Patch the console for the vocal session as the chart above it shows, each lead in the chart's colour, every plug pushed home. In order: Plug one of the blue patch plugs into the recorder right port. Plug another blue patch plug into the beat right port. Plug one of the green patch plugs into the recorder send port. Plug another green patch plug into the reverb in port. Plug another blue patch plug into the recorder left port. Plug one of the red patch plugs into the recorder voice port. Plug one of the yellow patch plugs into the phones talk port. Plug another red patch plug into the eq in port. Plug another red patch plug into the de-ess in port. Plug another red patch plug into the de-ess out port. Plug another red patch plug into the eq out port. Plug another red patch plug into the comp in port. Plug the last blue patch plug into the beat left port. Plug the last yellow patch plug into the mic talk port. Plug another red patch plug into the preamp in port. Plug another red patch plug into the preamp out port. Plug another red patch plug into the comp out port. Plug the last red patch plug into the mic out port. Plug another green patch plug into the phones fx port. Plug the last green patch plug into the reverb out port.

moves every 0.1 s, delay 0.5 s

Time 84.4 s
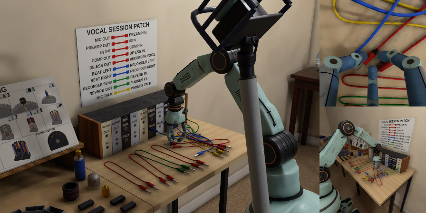C520 R514693660500600500538500408022t500481647i517510646m483509647e562583604

hold
Rt500505500i496498500m504498500
hold
Rt500505500
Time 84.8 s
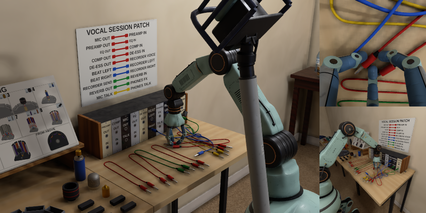C520 R514696660500600500538500408022t500481647i517510646m483509647e561585605

Rt500501499i499499499m501499499
Rt500513494i485491492m515491492
Rt500524486i473483480m527483480
Rt500531480i466479470m533480470
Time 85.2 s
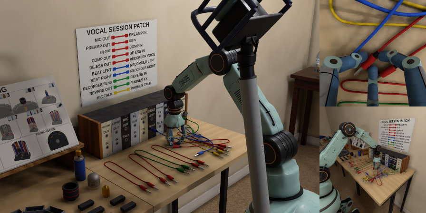C520 R514696660500600500538501408019t500483647i516509647m485509647e561585605

Ri470480472m526481475
Ri471480473m524481476
Rt500524485i476483480m518483483
Rt500523487i478484482m516484485
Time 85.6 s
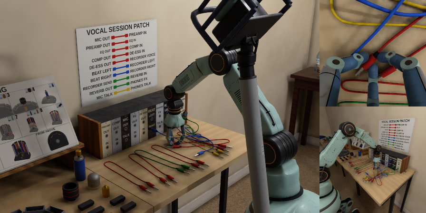C520 R514696660500600501538501408011t500484646i511509645m491508645e561585605

Rt500521488i480485484m515485487
hold
R500500500
R500495500
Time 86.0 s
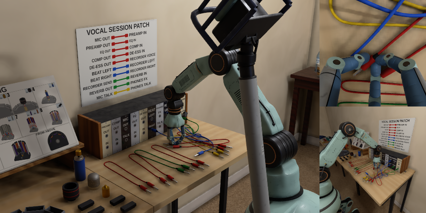C520 R514696660500600501538501408007t500486646i508508644m497508642e561585605

R501489499500501500500
R503477498500505500500
R505466498500510500500
R512456499500516500500
R520451502500522500500t500522487i479485483m517484484
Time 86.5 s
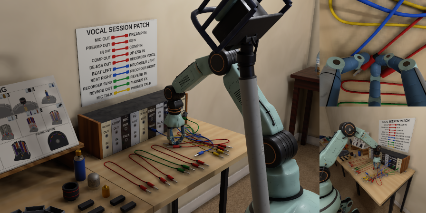C520 R514696660500600500538500408007t500485646i508508644m497508642e561584605

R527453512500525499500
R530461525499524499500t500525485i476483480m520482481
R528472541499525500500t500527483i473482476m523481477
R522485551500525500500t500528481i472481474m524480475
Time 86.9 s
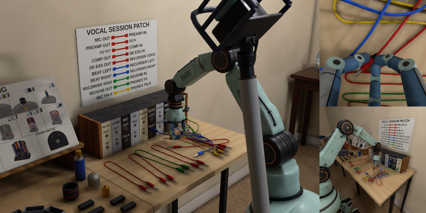C520 R516684659500600501528501404006t500486646i508507644m497508643e566579600

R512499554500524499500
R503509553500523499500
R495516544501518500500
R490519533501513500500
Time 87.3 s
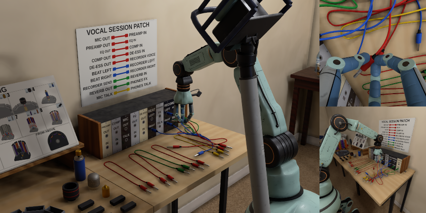C520 R527665667500600500492500400006t500486646i507507644m496508643e573576599

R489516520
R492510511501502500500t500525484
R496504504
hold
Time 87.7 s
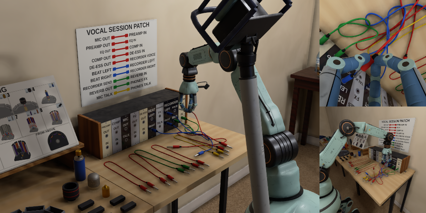C520 R532665690500600499458500409006t500487645i507507644m496508643e569588615

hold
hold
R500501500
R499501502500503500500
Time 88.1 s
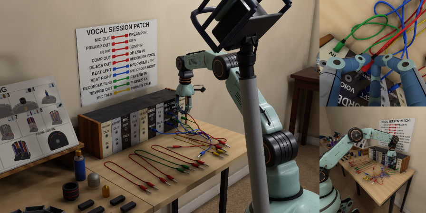C520 R528671698500600500450500414005t500488644i506507643m496509643e566595621

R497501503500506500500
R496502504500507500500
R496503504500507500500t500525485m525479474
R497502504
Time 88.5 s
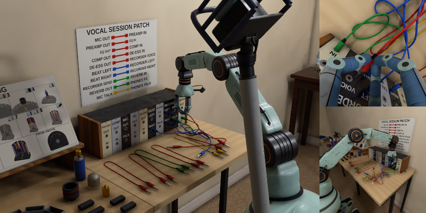C520 R528672698500600500450500414005t500488644i506507643m496509643e566595621

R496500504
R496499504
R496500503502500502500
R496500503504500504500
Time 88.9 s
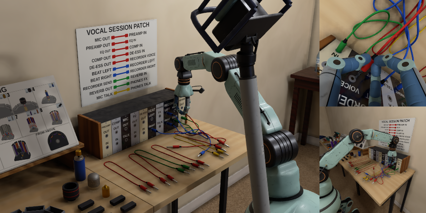C520 R527672699500600500442500419005t500488644i506507643m496509643e565597623

R498499502503500503500
Rm526479473
hold
R500500500m524479474
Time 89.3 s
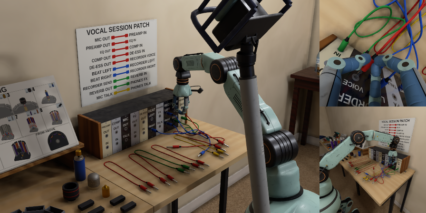C520 R525672701499600501441501419005t500488645i506507644m496509643e565598623

Rt500524485i474481476m523480476
R498500502501500501500t500523486i476482478m522480478
R496500503502500503500t500522487i477483479m521481479
R495500504504500504500t500521488i477483480m520481480
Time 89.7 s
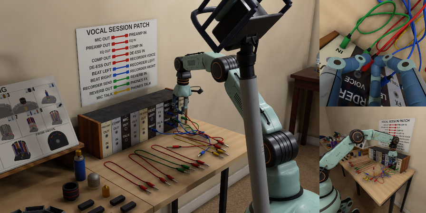C520 R524672702497600504441501419005t500488645i506507644m496509643e565597623

R495500505505500505500t500517491i481486485m517486485
R495500504504500504500t500507497i492495495m506494495
Rt500499500i500501500m499500500
Rt500497500i502502500m497502500
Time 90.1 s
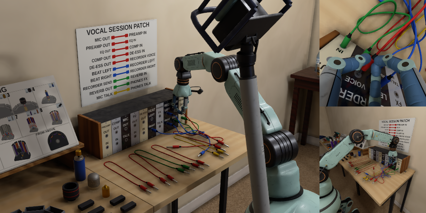C520 R524672702495600505441501420005t500488645i507507644m497509643e566596622

Rt500496500i502502500m496502501
Rm497502500
hold
Ri500500499
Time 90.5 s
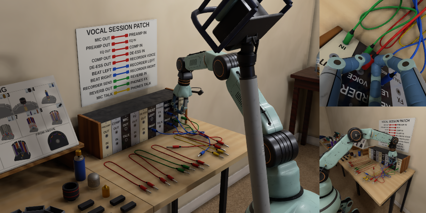C520 R523672703490599510440502420007t500487645i509508645m496509643e567594620

R499500500500499501500t500501499
R500500499505497504500t500501500m498501501
R501501498510494508500t500501500m498501501
R502501497512493510500i499499500
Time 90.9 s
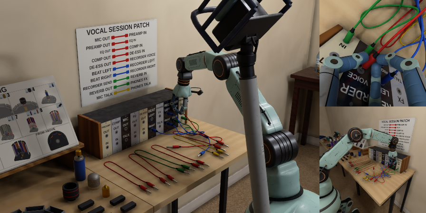C520 R523672703490599510440502420013t500483645i511510645m494511643e567594621

R502502497512493510500
R502503497511495510500m500499500
R502503497509498510500
R502502498506500506500t500502499i500499500
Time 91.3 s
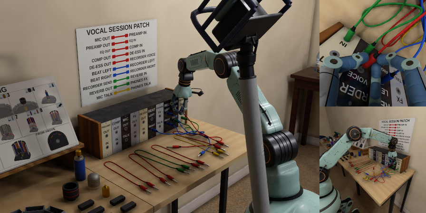C520 R522672703483597517444505417014t500483645i511510644m493512644e569589617

hold
hold
Rt500498501i502497503m497495503
hold
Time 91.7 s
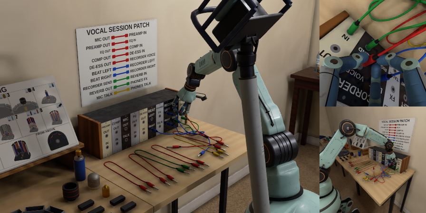C520 R523673703467589531449511415014t500483646i510510644m492511644e574582610

Ri500497502m499496502
Ri503500500m503497500
Rm502498500
Rt500510495i487492492m512492492
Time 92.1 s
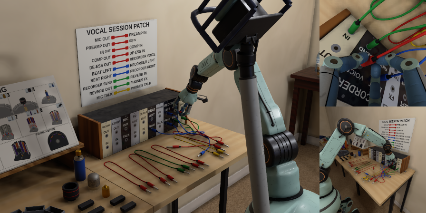C520 R523673702466588533448512415014t500483646i511510645m491510645e574581609

Rt500521489i473484482m524485481
Rt500522488i474485482m524485480
Ri480486485m519486484
R499500501i481486486m518486485
hold
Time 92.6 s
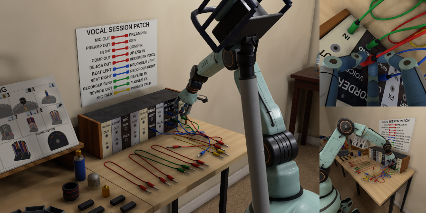C520 R523673702466588533448512415015t500481646i514508646m490506647e574581609

R498500503t500523487i480485484m519484483
R496500504t500525485i477483480m522482480
R494500506t500528483i474481477m524480477
R492500508t500529482i472480475m525480475
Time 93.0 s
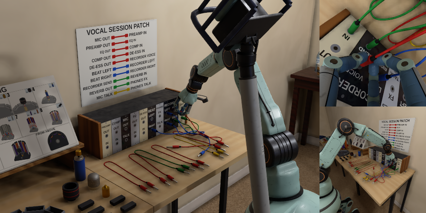C520 R523673702466588533448512415007t500482646i507506644m495505644e574581609

R490500510i472480474m524479475
R488500512t500527483i470481472m527481473
hold
hold
R495500505
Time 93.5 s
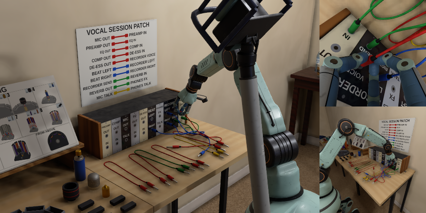C520 R522673703466589532448511415006t500483645i508506644m496505644e573582610

hold
hold
R498500502
R500500500t500521488i476484481m521484481
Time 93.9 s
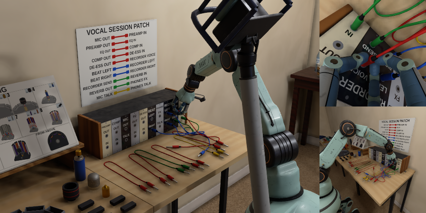C520 R520673705467589532448511415006t500484645i508507644m497506644e572584612

R500500500t500507497i491494495m508494495
Rt500499500i501501500m500501500
Rt500498500i503502500m498501500
Ri502501500
hold
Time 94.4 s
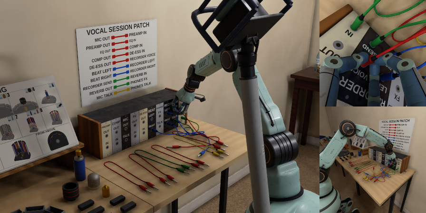C520 R520673705466588532448511415006t500483645i507506644m496506644e573583611

hold
hold
R501499499499500499500
R501496498497500497500t500500499
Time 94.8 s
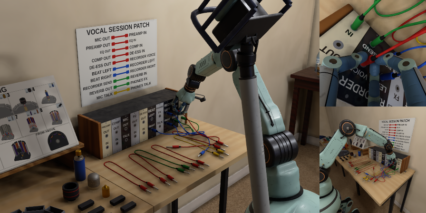C520 R520673705466588533448512415012t500481646i510508645m494508644e573583611

R503492497495500495500m500500499
R505489495492501492500
R507486491490504492500t500502501i503501501m494503501
R509485487489510492500t500501501i505501501m492503502
R513485481487519493500t500500501m492502502
R516487475486528494500t500499501i504501501m494501502
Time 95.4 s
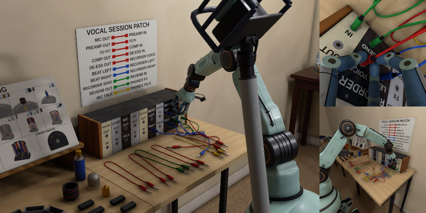C520 R521672704469590530449511415012t500481645i510508645m494507644e572583611

R518491471486537494500
R519495468487543494500
R520499465490547495500
R520504464492547496500m499500500
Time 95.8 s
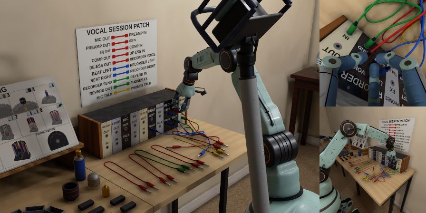C520 R525666699482597518441504420017t500482645i513509646m488510645e572583611

R520507464495548498500
R520510465498548499500
R521512465499548499500
R520514466499547500500
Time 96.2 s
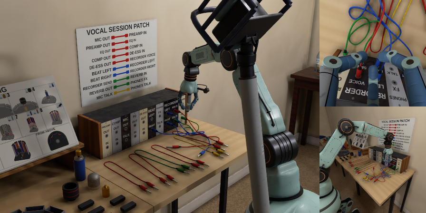C520 R533663686496600505406498465022t500481646i516510646m484510646e573579606

R519516467500547500500
R519518468500547500500
R519521470499547500500
R519523472499547500500
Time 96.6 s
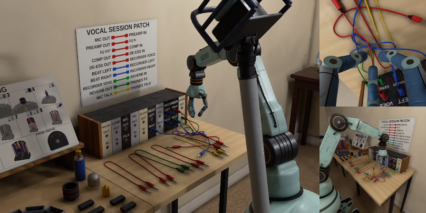C520 R542666670500600501406499535022t500481646i516510646m483510646e578572595

R517523475500547500500
R515522478500547500500
R513520482499544500500
R511518486500538500500
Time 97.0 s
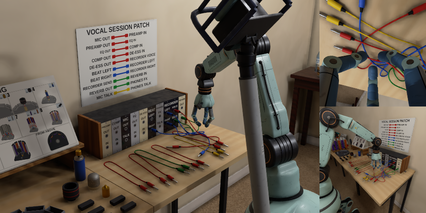C520 R550674656499600501452499588022t500481646i516510646m483510646e582568586

R509516490500529499500
R506512493500519499500
R504508495500510500500
R503505497
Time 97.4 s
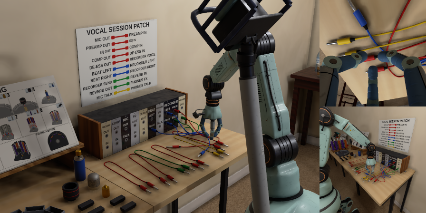C520 R557684646499600500520500598022t500481646i516510646m483510646e584566583

R502502499500501500500
R500501500
hold
hold
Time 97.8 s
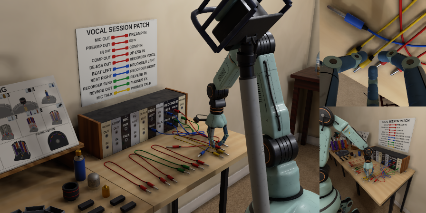C520 R561690642500600500556500583022t500481646i516510646m483510646e584567584

R506503499500498500500
R511506497499497500500
R510509497
R506511497500499500500
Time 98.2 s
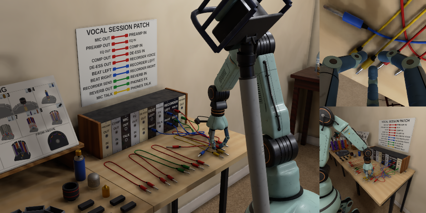C520 R561691641500600500557500582022t500481646i516510646m483510646e584567584

R502509498
R500506499
R500503500
hold
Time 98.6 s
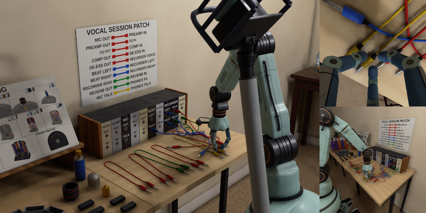C520 R564693640500600500555500584022t500481646i516510646m483510646e584567585

Rt500504500i497498500m504498500
hold
Rt500502500i496498500m504498500
Rt500498500i496497500m504497500
